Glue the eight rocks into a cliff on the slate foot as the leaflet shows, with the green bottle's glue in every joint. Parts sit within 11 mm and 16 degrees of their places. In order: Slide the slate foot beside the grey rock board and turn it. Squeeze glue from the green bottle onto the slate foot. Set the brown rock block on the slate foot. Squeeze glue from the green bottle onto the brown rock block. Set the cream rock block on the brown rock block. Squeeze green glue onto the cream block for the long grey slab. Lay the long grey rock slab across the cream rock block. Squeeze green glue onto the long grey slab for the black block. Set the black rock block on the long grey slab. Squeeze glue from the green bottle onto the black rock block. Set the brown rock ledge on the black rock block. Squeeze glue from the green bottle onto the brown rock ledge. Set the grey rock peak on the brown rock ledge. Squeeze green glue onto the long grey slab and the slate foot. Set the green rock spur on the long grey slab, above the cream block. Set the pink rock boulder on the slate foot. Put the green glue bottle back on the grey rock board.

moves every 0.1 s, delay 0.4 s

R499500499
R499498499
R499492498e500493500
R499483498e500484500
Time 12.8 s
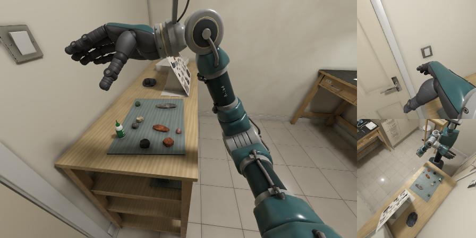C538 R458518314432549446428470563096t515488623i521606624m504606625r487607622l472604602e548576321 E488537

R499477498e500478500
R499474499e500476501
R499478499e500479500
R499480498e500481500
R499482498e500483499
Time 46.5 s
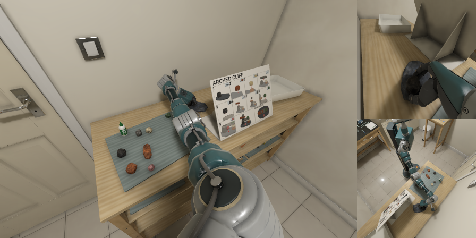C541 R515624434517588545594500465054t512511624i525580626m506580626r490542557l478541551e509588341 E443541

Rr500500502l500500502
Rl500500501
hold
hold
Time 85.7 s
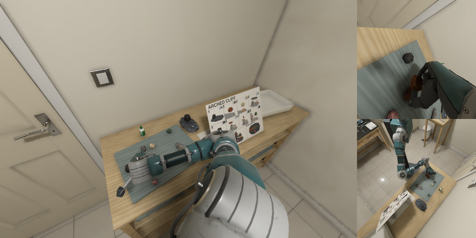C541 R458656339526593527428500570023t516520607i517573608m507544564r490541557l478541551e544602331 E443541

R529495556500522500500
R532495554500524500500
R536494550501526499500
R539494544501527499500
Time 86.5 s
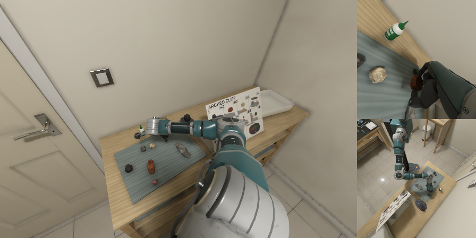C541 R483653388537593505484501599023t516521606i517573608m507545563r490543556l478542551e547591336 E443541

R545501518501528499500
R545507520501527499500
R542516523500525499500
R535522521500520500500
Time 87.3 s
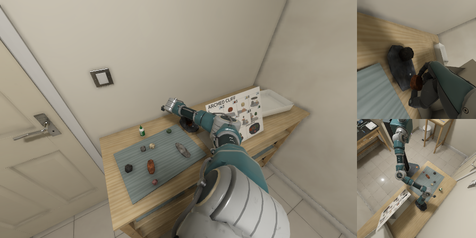C541 R519654411529592476562501579023t516521606i517573608m507545563r490543556l478542551e541591338 E443541

Rt501508498i501491497
Rt500505499i500494498
Rt500504499i500495499
hold
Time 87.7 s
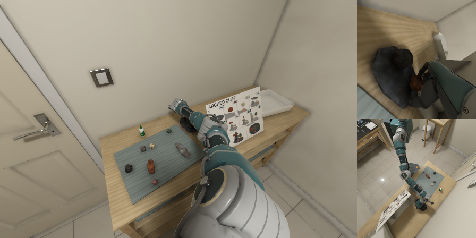C541 R526661416526592472572501570023t516521606i517573608m507545563r490543556l478542551e532594338 E443541

Rr500500501
R500498497
hold
hold
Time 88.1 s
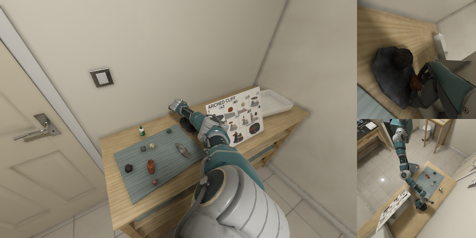C541 R526661416527592472571501570023t517521606i516573608m507545563r490543556l478542551e532594338 E443541

hold
R500499498
R500500497500499500500
R500502497
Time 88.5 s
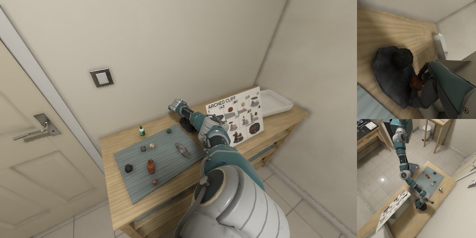C541 R526661416527592472571500570023t517521606i516573608m507545563r490543557l478542551e533594338 E443541

R501502497500499500500
R500502497
R500501497500499500500
R500501497
R501501498
R501502498
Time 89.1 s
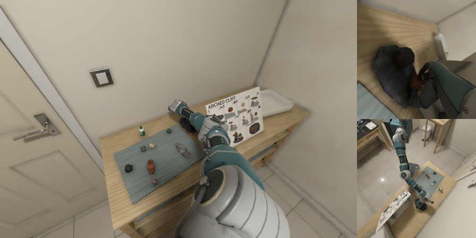C541 R526662415527592472571501571023t517521606i516573608m507545563r490543557l478542551e533595338 E443541

R500502498
R500498498t500505499i501494498m500499501l500500501
Rt500506499i501493498
Rm499500500r500500499
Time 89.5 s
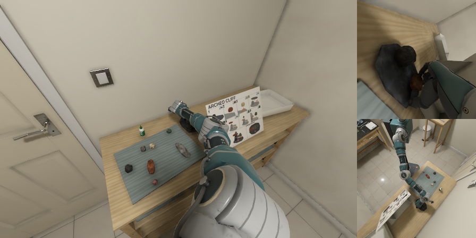C541 R526664415527592472570501571023t517521606i516573608m507545563r490543557l478542551e533595338 E443541

Rl501500500
hold
hold
Rt500505499i501494498
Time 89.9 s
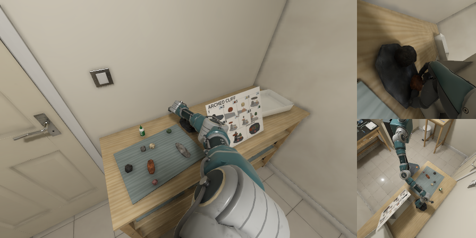C541 R526664415527592472570501571023t516521606i516573608m507545564r490543557l478542551e533595338 E443541

Rt500502499i501497499
Rt500499500i500501500
hold
Rt500498500i500501500
Rt499498500i500502500
Rt498496501i499504500
Rt499495502i499505501m500499505r500500503l500499501
Rm500500506r500499504l500498505
Rt501499501m500500506r500498507l500499504
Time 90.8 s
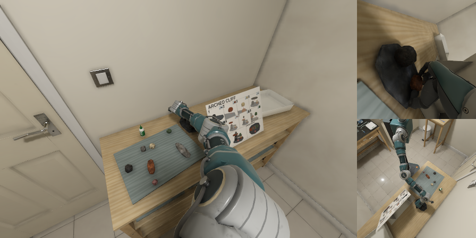C541 R526664415527592472570501571026t517519607i517575608m506545563r490543556l478542551e533595338 E443541

Rm500500506r500499504l500499503
Rm500499505r500500503l500500502
Rr500500502
Rl500500502
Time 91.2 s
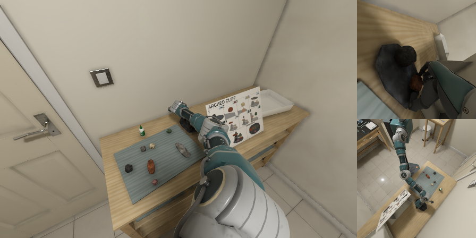C541 R526664415527592472570501571033t515514608i516579609m506545568r490542559l478540554e533595338 E443541

Rr500500502
Rm500500501r500500502l501500502
R500492498
R500482498r500499501
R501475498l500499501
R501474497i500499500
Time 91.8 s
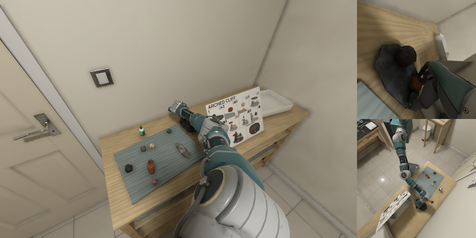C541 R526664415527592472570501571032t516514609i516579609m506544574r490541564l478540558e533595338 E443541

R501481497
hold
R500498499
hold
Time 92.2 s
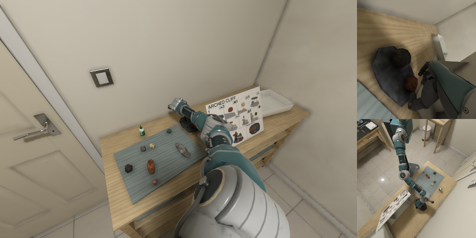C541 R526658415527592473570501572032t516514609i516580609m506544574r490540566l479539559e536593338 E443541

R500499498
Rt500499502i500502503m500500502
Rt501494509i501509511m500502516
Rt502485514i502519515m499519539
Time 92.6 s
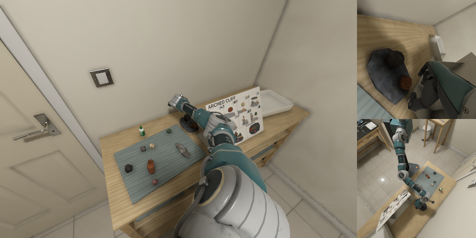C541 R526653415527592472570501571032t516514609i516579609m506544574r490540566l479539560e538591339 E443541

Rt497478512i506522511m499543546
Rt500481506m501553532
Rt499488500i506505500m502541513
Rt500495499i503501500m501525501
hold
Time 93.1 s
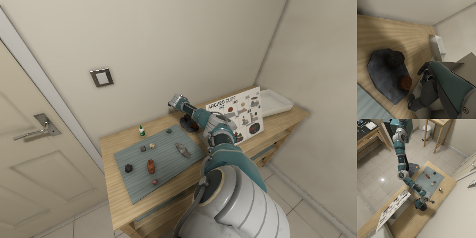C541 R526653415527592472570501571045t517508618i516590621m505546593r490540566l479539560e538591339 E443541

hold
R493492495504499505500t500501501i500499501m500499500
R483484491507498510500t500507502i500493501m500493500
R470479485511497514500t500512502i500488501m500488500
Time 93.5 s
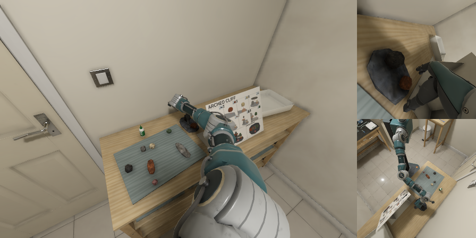C541 R526653415527592472570501571096t516488623i523603625m506601626r490540566l479539560e538591339 E443541

R456478481514496519500t500514501m500488500
R449478479515495522500i501495498m500488500
R448478479516496523500i501494499m500488500e523491493
R450479480516496524500i500490500m500489500
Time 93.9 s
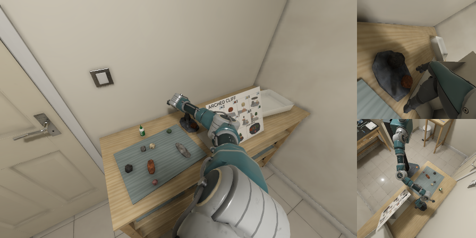C541 R522650413521595478569502573096t515489623i523601626m506603625r490540566l479539560e544590338 E443541

R453480481517495524500t499502498i500490500m500495500
R457481482517495524500t499508499i500496500m500496500
R460483482516496524500t500501500m500499500
R463487484516496524500t500505500i500497500m500496499r500500499l500500499
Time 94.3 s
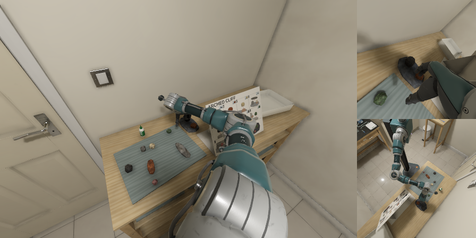C541 R501642406492600500563505578070t516504626i524591625m506588625r490540566l479539560e555586335 E443541

R465494485517495524500t500502500i500498500m500499500r499500500l501500500
R467507486517495524500t500505500
R468522487517496523500i500498500m500499500e493553465
R471537489516496522500t501510499i500495499m500496499r500501498l500501498e484558457
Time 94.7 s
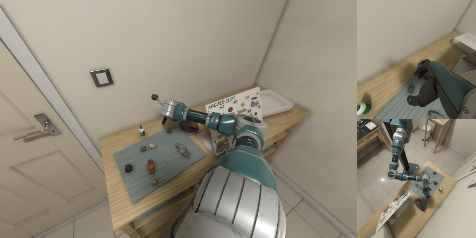C541 R480633400458588521555506583058t515509624i524583626m506581625r490540566l479539560e562588331 E443541

R475546490514496519500t500502500i500499500m501500500r501500500l500501500e475559450
R482543490510497514500i500502500m500502500e473548455
R488533492506499509500r500500501l500500501e477533467
R495518495503500504500t500498500e486517482
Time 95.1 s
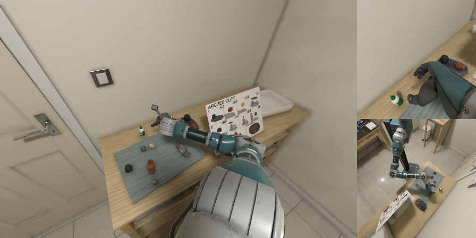C541 R465634395429561536548504588053t515512624i524580626m506580625r490540566l479539560e561606319 E443541

R499506498
hold
hold
hold
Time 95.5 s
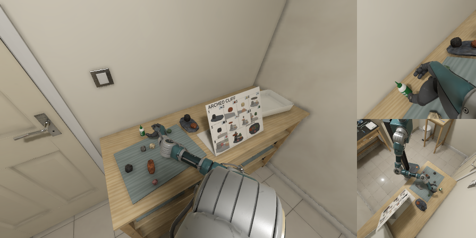C541 R456650392417538540543500590050t515514624i524580625m506580625r490540566l479540559e552626302 E443541

hold
hold
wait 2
R491502505t500504500i500496500m500496500
R482505511t500505500i500498500m500498500
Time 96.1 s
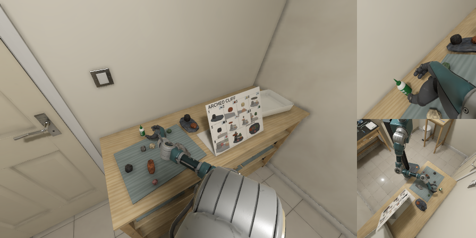C541 R455652391416537540543500590052t515513624i524580625m506580625r490540566l478539560e550627300 E443541

R476507513t500502500
R475509512t500503500i500498500m500499500
R478506509t500509499i500495500m500496500r500500498l501500498e475502509
R484502506t500501500i500499500m501500500r500500501l501500500
R492499504t500507499i500496500m500496500r500500499l500500499
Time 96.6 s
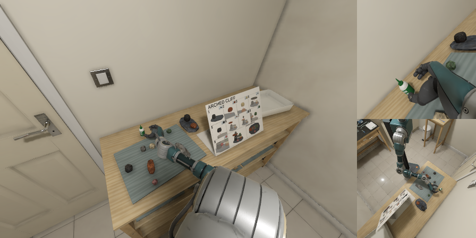C541 R450653395416537540543500590046t515517624i524578625m506578625r490540566l478539560e545628301 E443541

Rt500496500i500501500m500500501r500500501l500500501
hold
Rt500500501i500497500m500498500
Rt500504501i500495500m500494500
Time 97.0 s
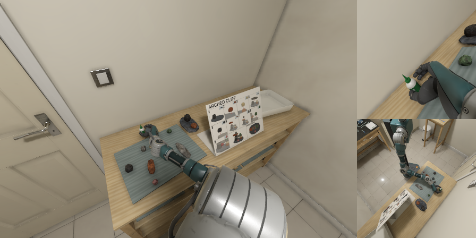C541 R442656399416537540543500590039t515521624i524575625m506576625r490540566l479539559e535630304 E443541

Ri500495500
Rt500505500i500495500m500495500
Rt500506500i500495500m500494500
Ri500495500m500494500
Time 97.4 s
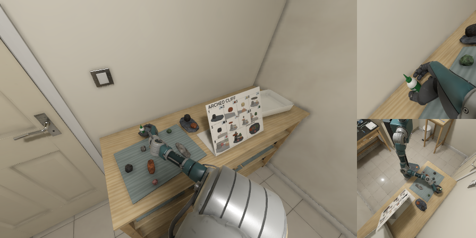C541 R441656399416537540543500590038t515520624i524573625m506574625r490540566l479539559e534629305 E443541

Rt500502500i500499500m500499500
Rt500509498i499497499m500497498r500500499l500500499
Rt501516495i499494498m500495497r500500497l500500497
Rt501519494i499491497m500492496
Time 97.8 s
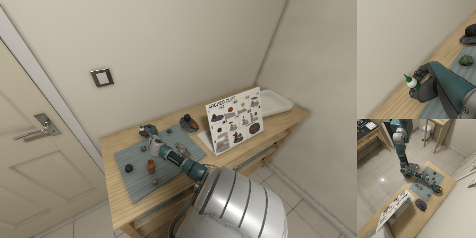C541 R441656399416537540543500590027t515525625i524568626m506567626r490540566l479539559e534629305 E443541

Rr500500497
Ri499490498m500490497r500500497l501501498
Rl501501498
Rt502518495r500500497l501501498
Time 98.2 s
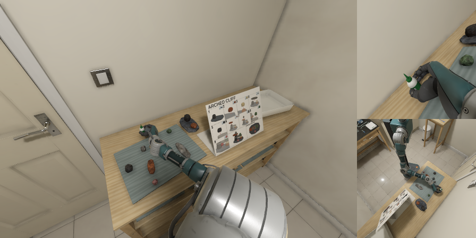C541 R441656399416537540543500590025t515527624i524567625m506567625r490540564l478540558e534629305 E443541

Rr500500497l500500498
R500497499
R500485499500499498500r500501497l500500498
R501471500499499495500
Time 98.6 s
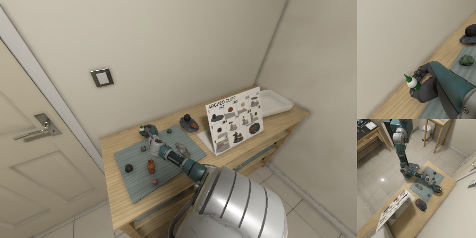C541 R441656399416537540543500590025t515527624i524567626m507567625r490540561l479540555e534629305 E443541

R506463502496498488500e524468537
R512462503493497481500r500501499l500501499e528454547
R522471504491495476500
R530483505490495474500
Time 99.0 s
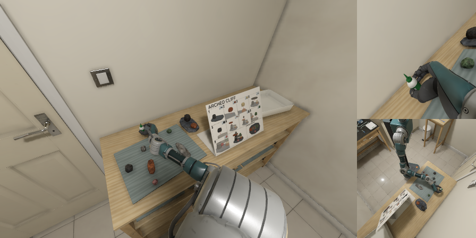C541 R442652399417539540543499590025t515527624i524566626m507567625r490540558l479541553e536628306 E443541

R535490507490495473500r499502499
R537494507490495473500
R538496508490495474500
R538498508490495474500
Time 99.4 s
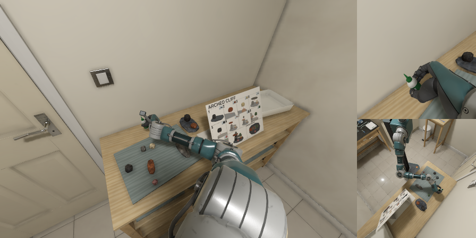C541 R449640401430565531538497592025t515527624i524566626m507567625r490541556l478542552e546612322 E443541

R537499508490496473500
R536500508490496473500
R535500507491495474500
R535500507491495474500
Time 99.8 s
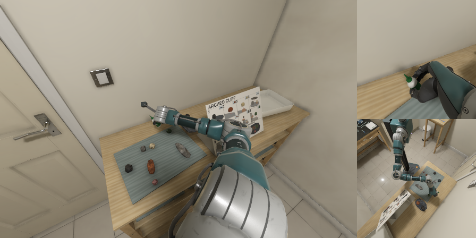C541 R466639404460590516530497595025t515527624i524566626m507567625r490543556l478542551e552594333 E443541

R534501507490496473500
R533502507490496473500t503518495
R532503507491495473500
R532503506491495474500
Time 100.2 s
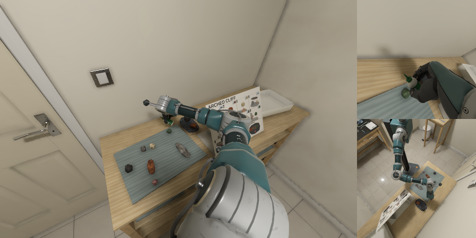C541 R483640407497600501523500597025t515527624i524566626m507567625r490543556l478542551e551586337 E443541

R532504506491495474500
R533504506491495473500
R533505506491496473500
R536506506491496474500
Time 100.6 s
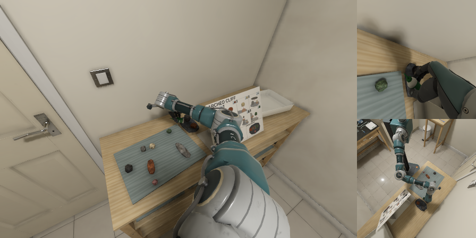C541 R499641411537592488518506598025t516527624i524567626m507566625r490543556l478542551e544586339 E443541

R539508506491495475500
R542509506492495477500
R536509505495497483500
R527507504497498490500
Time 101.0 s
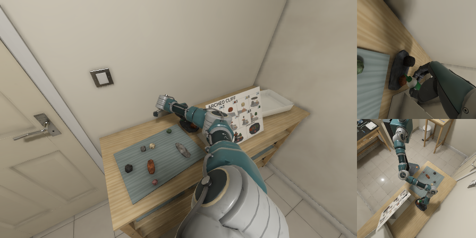C541 R514643414570569480515513598025t516527624i524567626m507566625r490543556l478542551e536588341 E443541

R514503501
R505500499500500499500
hold
hold
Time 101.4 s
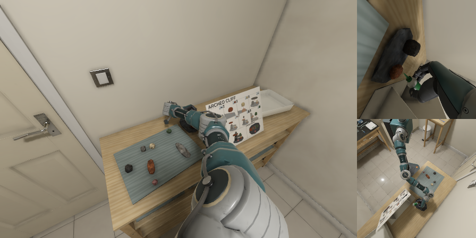C541 R531646417588543478515519597025t516527624i524567626m507566625r490543556l478542551e531590340 E443541

hold
R500500498500499500500
R499502497500498500500
R498502497
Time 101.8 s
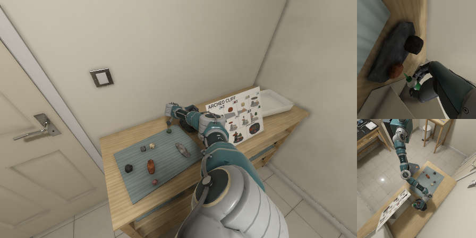C541 R533646418589540478515519597025t516527624i524567626m507566625r490543556l478542551e531591340 E443541

R499502497500499500500
R500503498
R500503498
R500503498
R500503498
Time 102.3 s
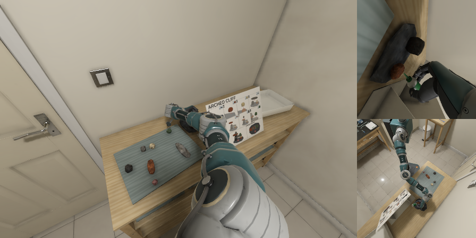C541 R533647418589540480513519597025t516527624i524567626m507566625r490543556l478542551e532591340 E443541

R501503498
R501502498
R500499498
R500496498
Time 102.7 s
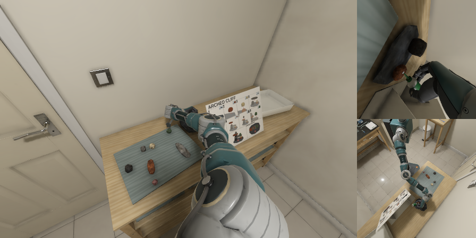C541 R533649418589540480513519597025t516527624i524567626m507566625r490543556l478542551e531592340 E443541

R500493498
R501492498
R501492498
R501493498t500518495m499492497
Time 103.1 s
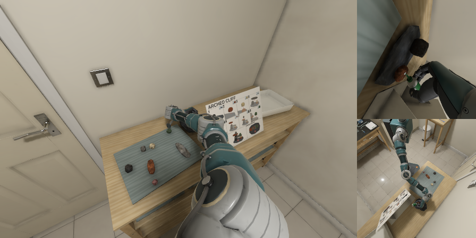C541 R533650418589540480512519597025t516527624i524566626m507566625r490543556l478542551e530592340 E443541

R500493498
R500493498
hold
hold
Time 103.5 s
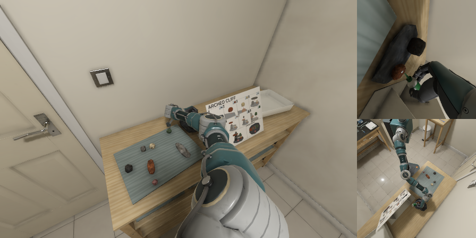C541 R533648417589540481512519597025t516527624i524567626m507566625r490543556l478542551e532591340 E443541

hold
R495492497502500505500
R488485495504501510500
R478485493507503517500e512487503
